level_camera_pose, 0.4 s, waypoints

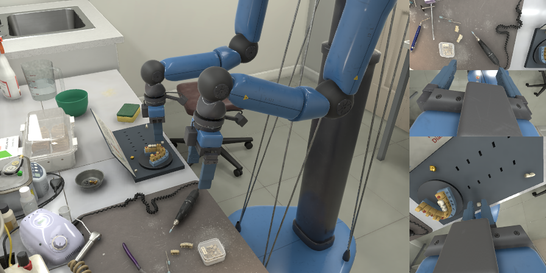R -157 666 1069, 0 100 0, -14 0 99, 18. L -17 552 725, -17 98 -5, -27 0 96, 94. Base. Camera 716, 0 53 85, 100 1 0
R461666517500600500486500599018 L496638431483598495473500596094 B500500500

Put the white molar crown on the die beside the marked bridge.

R461672517500600500487500599018 L496638431483598495472500596094
